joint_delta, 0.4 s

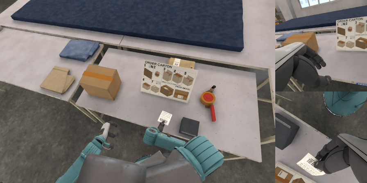R joints -9 22 -36 122 -23 -104 -85, 272 -290 926, 46 -82 -34, -17 30 -94, 0, tips 15 40 124, 22 51 124, 4 51 125. L joints 34 32 -63 127 21 -64 72, 357 -12 1048, -7 -50 -86, -97 25 -7, 28, tips 15 -24 124, 21 -65 125, 4 -69 125. Torso joints 458. Base. Camera 78 -92 1850, 47 -17 -87, -50 -86 -11

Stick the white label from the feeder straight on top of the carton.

R501500501499501500500500t502515494i498493496m500495497 L501499500498501501500488t500494500i500507500m500506500 B616554449
